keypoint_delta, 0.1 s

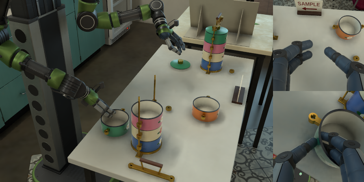R -116 796 1038, 73 68 -8, 17 -29 -94, 0, tips 0 -10 145, 12 9 147, -12 6 147. L 209 625 1310, 63 71 -31, -44 0 -90, 22, tips 0 20 146, 12 -19 146, -12 -19 147. Base. Camera 842, 0 55 84, 100 0 0

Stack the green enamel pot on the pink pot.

R500499500t500521488i500481490m500484490 L500500500498500496502500504t500500500i500500500m500500500
